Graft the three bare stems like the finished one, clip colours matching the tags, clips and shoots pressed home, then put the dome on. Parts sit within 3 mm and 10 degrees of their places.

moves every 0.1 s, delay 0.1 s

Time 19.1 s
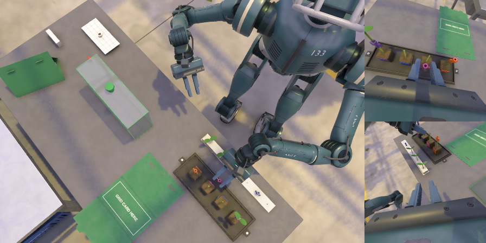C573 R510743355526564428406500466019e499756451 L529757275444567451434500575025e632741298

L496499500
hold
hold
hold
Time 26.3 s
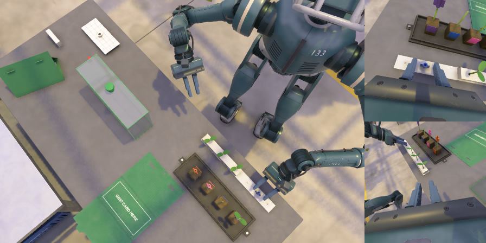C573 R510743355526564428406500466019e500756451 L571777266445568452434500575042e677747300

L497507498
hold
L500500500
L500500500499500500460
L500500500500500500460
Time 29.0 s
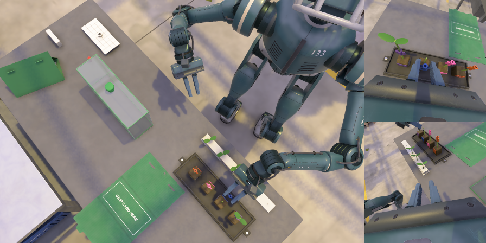C573 R510743355526564428406500466019e500756451 L539757261445568451434500575025e641739295

hold
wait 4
L494501495
L488501490
L487500490
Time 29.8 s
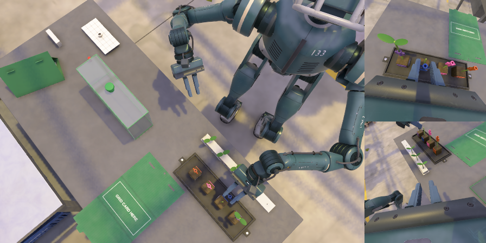C573 R510743355526564428406500466019e500756451 L538757260445568451434500575025e640739295

L489499492
L493500495
L497502497
L499502498
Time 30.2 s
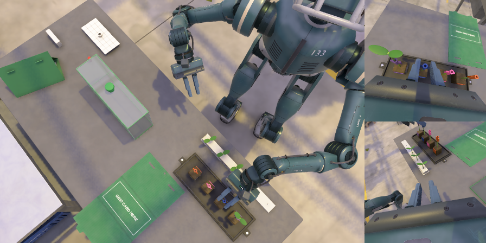C573 R510743355526564428406500466019e500756451 L533757257445568452434500575025e636737296

L499503500
L500505501
L500507500
hold
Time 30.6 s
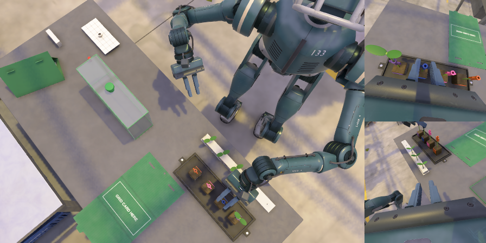C573 R510743355526564428406500466019e500756451 L533759257445568452434500575025e635738296

hold
hold
hold
L500506499
L500512499
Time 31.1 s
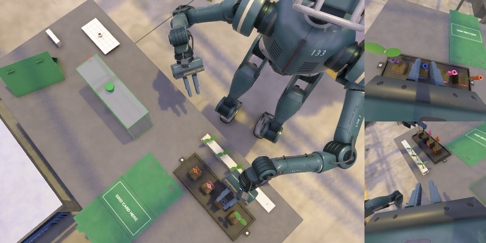C573 R510743355526564428406500466019e500756451 L533760257445568452434500575025e635739296

L500516499
L501520499
L500520499
L500519499
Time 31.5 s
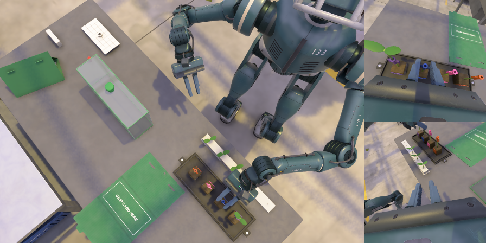C573 R510743355526564428406500466019e500756451 L533760257444566450434500575025e636740296

L500511499
L500504499
L500503499
L500502499
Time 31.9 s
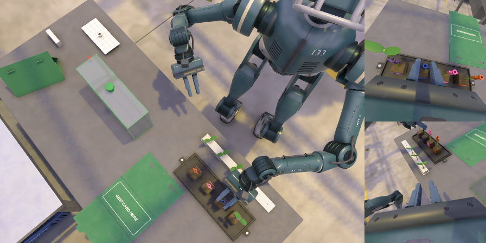C573 R510743355526564428406500466019e500756451 L533760257445567451434500575025e636739296

hold
hold
L500502499501500500517
hold
hold
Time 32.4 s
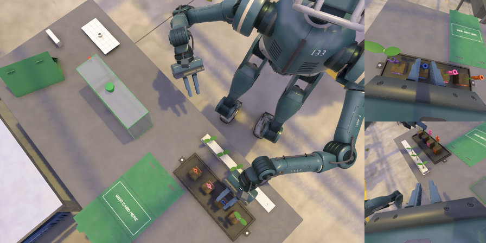C573 R510743355526564428406500466019e500756451 L533760257445568451434500575025e636739296

hold
hold
hold
R501504495500499500500 L506499505
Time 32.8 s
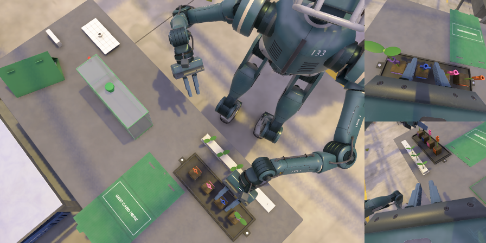C573 R510743355526564428406500466019e500756451 L533761256445568452434500575042e636739296

R504510487500496500500 L515496514
R507515478500493500500 L526493516
R508521470500490500500e498508474 L534491514
R510525466500488500500e500512468 L541491504
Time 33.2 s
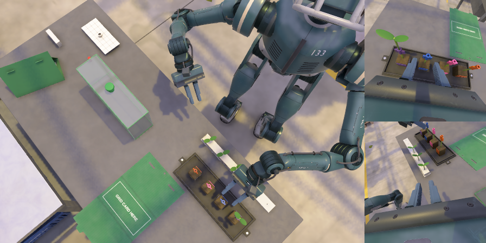C573 R512748347531564430409500459019e499757447 L541758262445568452434500575042e642740295

R511527465500488500500 L545491490501500499500
R511527467500489501500 L547491481
R510529469500491501500 L547490478
R510531473500494500500 L546490478501500499500e539492502
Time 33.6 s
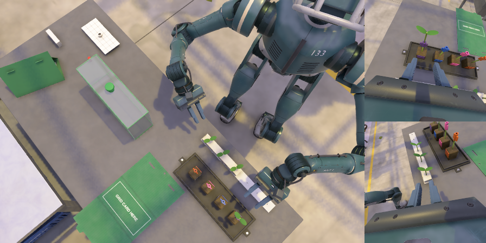C573 R516760332543565437418500443019e499761433 L561754257445569452434500575042e660739294

R510531480500497500500 L545490478e536492504
R508526488 L546490478e536491506
R505516494 L546490478
R502509497 L544489478
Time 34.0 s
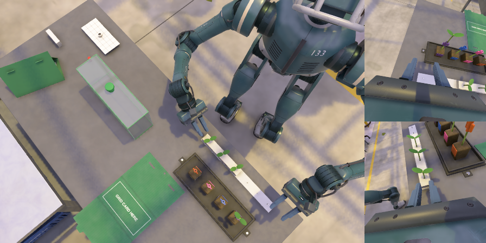C573 R520772324546565439420500440019e503766426 L581750247446570453434500575042e677735295

R502505498 L544490479501500499500
R501503499 L538492482
L528494486
L516497491
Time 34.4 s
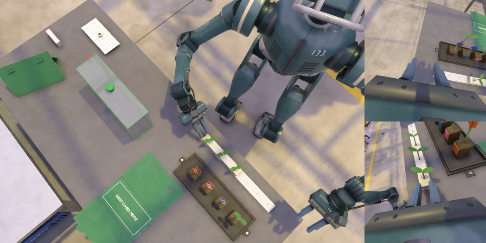C573 R521774324546564439420500440019e504767426 L599746239447571454434500575042e690730299

L507498496
hold
hold
hold
R504500495
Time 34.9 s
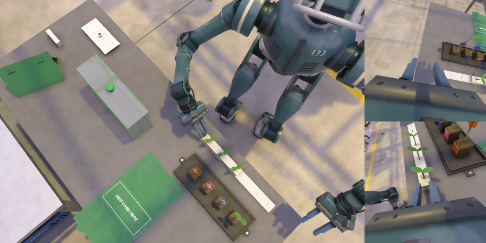C573 R521774324546564439420500440019e504767426 L602745237447571454434500575042e693729300

R508500490499501500500
R509501488
R509501489
R507501491
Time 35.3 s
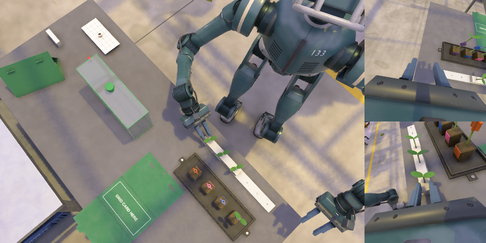C573 R524774320545564438419500441019e505768423 L602745237447571454434500575042e693729300

R506502493
R503501496
hold
R500500500
